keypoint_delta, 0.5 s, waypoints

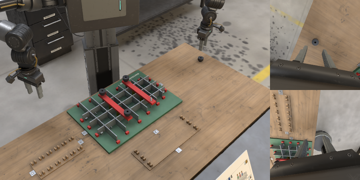R -432 920 977, 0 100 0, -88 0 48, 50. L 402 1017 1487, 0 100 0, -54 0 -84, 50. Base. Camera 1124, 0 68 74, 100 -1 0

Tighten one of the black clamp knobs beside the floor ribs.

R500500500 L500591498 B500500500
